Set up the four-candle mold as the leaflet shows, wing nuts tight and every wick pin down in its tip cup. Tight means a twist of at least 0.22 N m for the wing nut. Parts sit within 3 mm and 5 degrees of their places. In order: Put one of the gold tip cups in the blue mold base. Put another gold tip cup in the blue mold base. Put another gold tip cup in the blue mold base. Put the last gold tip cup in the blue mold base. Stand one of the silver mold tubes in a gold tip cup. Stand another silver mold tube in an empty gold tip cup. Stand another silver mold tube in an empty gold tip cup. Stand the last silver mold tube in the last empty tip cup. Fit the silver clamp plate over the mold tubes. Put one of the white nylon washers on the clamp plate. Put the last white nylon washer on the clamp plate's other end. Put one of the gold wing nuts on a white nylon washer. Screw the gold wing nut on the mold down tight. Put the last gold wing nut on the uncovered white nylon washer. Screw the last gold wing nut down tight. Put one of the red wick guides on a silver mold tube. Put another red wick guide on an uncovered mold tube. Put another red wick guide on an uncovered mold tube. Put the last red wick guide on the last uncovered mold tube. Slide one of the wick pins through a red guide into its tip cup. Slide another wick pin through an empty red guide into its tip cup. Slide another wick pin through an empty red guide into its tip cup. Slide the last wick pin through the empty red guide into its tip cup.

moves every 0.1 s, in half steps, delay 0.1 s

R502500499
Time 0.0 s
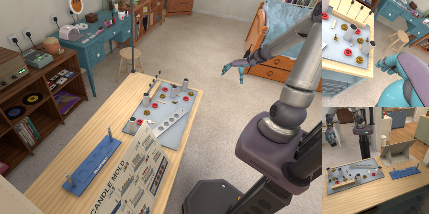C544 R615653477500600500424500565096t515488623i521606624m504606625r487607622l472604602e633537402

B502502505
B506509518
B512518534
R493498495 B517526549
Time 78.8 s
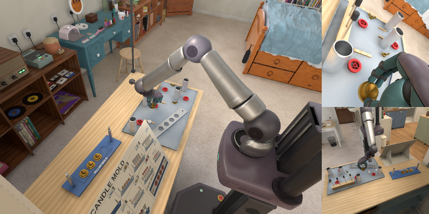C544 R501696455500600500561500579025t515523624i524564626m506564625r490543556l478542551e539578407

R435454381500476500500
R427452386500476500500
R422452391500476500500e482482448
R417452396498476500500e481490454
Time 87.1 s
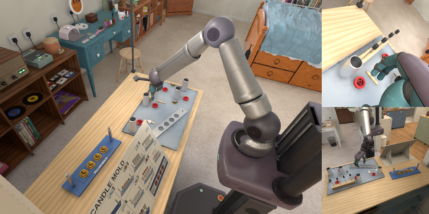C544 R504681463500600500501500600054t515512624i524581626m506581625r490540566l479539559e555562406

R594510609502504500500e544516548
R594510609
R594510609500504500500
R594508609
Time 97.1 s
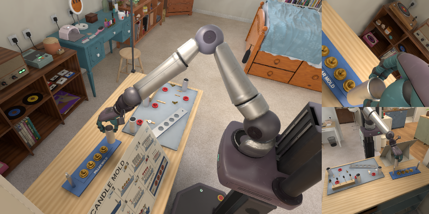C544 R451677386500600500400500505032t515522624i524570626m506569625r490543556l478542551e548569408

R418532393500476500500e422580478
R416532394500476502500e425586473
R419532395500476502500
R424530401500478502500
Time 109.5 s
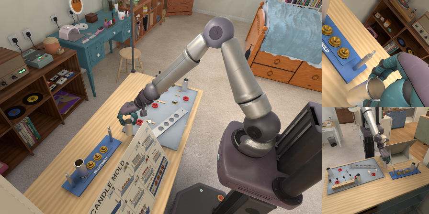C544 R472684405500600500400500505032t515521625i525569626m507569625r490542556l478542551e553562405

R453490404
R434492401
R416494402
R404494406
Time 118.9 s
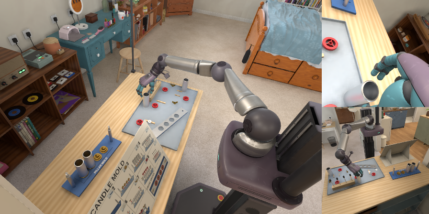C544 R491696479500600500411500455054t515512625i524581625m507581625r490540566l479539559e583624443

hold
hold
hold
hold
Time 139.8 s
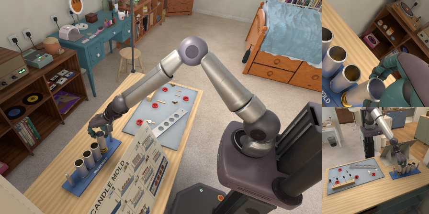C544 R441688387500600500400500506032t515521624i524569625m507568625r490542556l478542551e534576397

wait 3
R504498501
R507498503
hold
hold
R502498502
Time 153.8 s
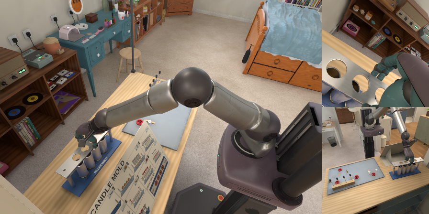C544 R433680370500600501410500543050t515514624i523579625m507579625r489543555l478542551e526572343

R502512502
R502512502
R504512501
R504512501
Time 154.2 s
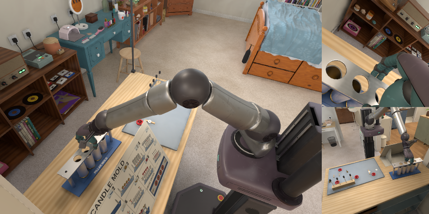C544 R433683371500600501409500542050t514513624i523578625m507579625r489543555l478542551e525573344

R504512501
R502512500
hold
hold
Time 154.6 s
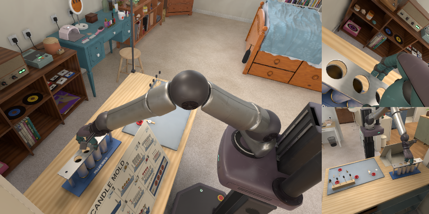C544 R433684371500600501409499542050t514513624i523578625m507578625r489543555l478542551e524575343

R504510501t503531494m499487497
hold
R504508501
hold
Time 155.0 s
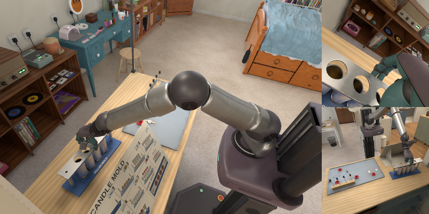C544 R433685371500600501409499542050t514513624i523578625m507578625r489543555l478542551e524575343

R504502501
R504494501
R504486501
R504482501t504531493
R504480501
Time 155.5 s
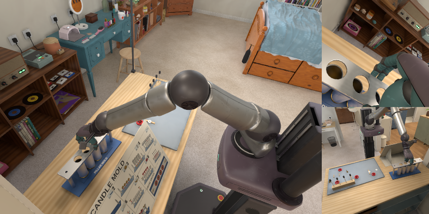C544 R433684371500600501409500542050t514513624i523578625m507578625r489543555l478542551e524575343

hold
hold
hold
hold
R502500500500502500500
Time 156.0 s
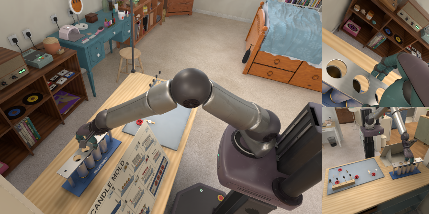C544 R434682371500600501409500542050t515513624i523578625m507578625r489543555l478542551e525573344

R502506500
R502512500
R502512502
R502512502
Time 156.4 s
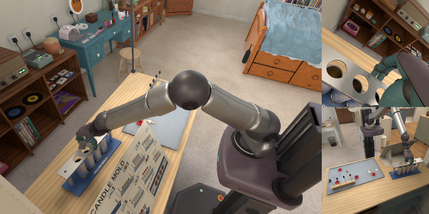C544 R433684370500600501410500543050t515513624i523578625m507578625r489543555l478542551e525574343

R502510502
R502506502
hold
hold
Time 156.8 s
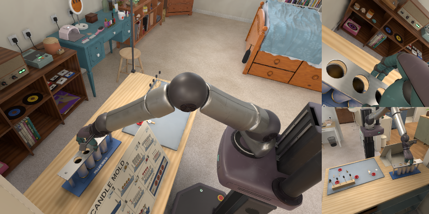C544 R433686370500600501410500543050t515513624i523578625m507578625r489543555l478542551e524576343

hold
R504504501
R504510501
R502510500
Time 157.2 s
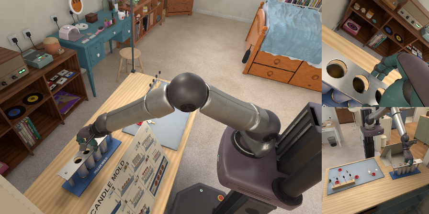C544 R433687371500600501410500543050t515513624i523578625m507578625r489543555l478542551e524576343

R502506500
R502502500
R506500499
R506500501
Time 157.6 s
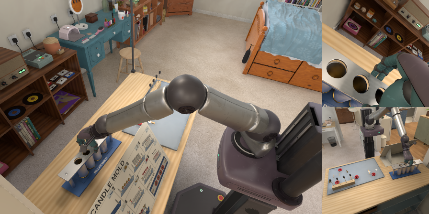C544 R433688370500600501410500543050t515513624i523578625m507578625r489543555l478542551e523577342

R507500503
R505500505
R501500506
R501502504
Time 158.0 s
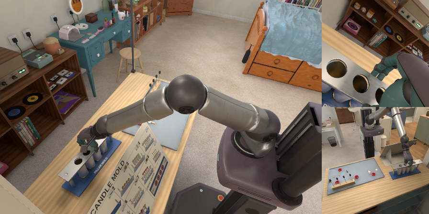C544 R434689371500600501410500543050t515513624i523578625m507579625r489543555l478542551e523577342

R498502500
R500502498
R503500495
R506500497
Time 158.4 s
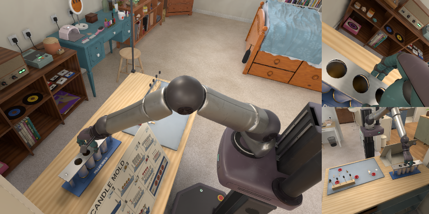C544 R433690370500600501410500543050t515513624i523578625m507579625r489543555l478542551e522578342

R508500501
R507500503
R505500503
R503500504
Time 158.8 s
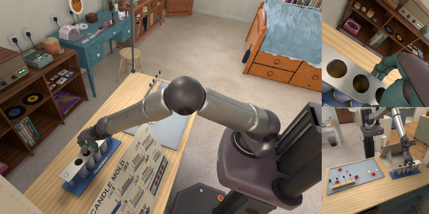C544 R433690370500600501410500543050t515514624i523579625m507579625r489543555l478542551e522578342

R502500502
hold
hold
hold
R502498502t502523496i499488498m500489498
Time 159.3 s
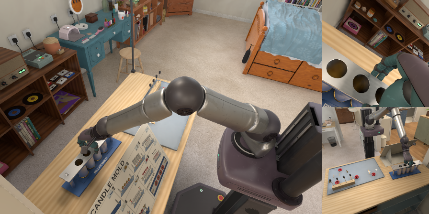C544 R433691371500600501410500543050t515513624i523578625m507579625r489543555l478542551e522579342

Rt500508500i500496500m500496500
Rt500499500i500501500m500501500
Rt500497500i500503500m500503500
Rt500496500i500505500m500505500
Rt500492500i500509500m500509500r500498504l501498503
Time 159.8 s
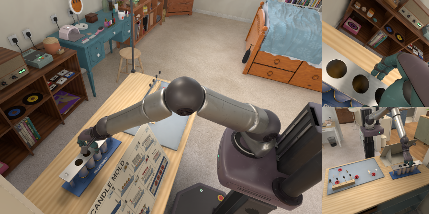C544 R433691371500600501410500543057t515510624i523582625m507582626r489543555l478542551e522579342

Rt500494500i500506500m500506500l500499503
Rt500498500i500503500r500498507l501498505
Rr500500504l500499503
Rr500500502l500500502
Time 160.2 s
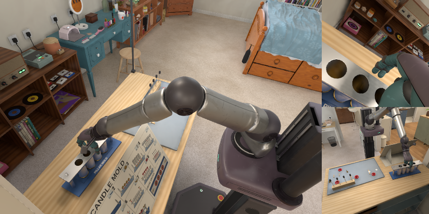C544 R433691371500600501410500543068t515505624i523588625m507588626r490541561l478540555e522579342

Rt500501500r500500502l500500502
hold
Rr500500502
Rr500500502l501500501
Rl501500501
R502490500
R502476500r500499501l500500501
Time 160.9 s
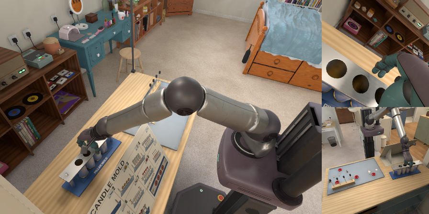C544 R433691371500600501410500543067t515506624i523588625m507588626r490541565l479539559e522579342

R502462500
R504456501
R504462501
R504476501
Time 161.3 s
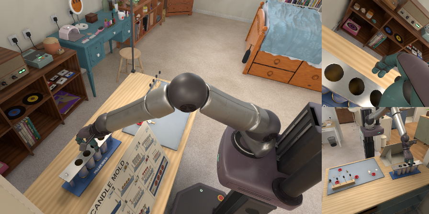C544 R433685370500600501410500543067t515506624i523588625m507588626r490540566l478539559e524576343

hold
hold
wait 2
Rt500498500i499503500m499494498
R502498502t500493501i497509501m498477490
